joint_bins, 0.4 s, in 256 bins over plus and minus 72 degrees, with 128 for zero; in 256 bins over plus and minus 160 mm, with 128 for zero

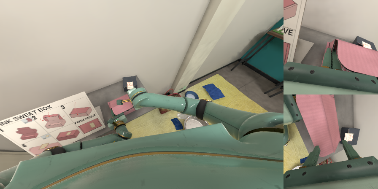R joints 35 18 -71 111 44 -102 -3, 385 10 1004, 50 17 -85, 80 29 52, 66. L joints 20 20 -87 87 -13 -115 -26, 368 152 919, 91 34 -25, 36 -93 5, 2. Torso joints 505. Base. Head -10 58. Camera 81 7 1530, 53 -10 -84, -17 -98 1

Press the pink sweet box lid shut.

129 127 126 121 124 136 125 153 125 129 128 132 127 125 128 99 128 128 128 128 128 128
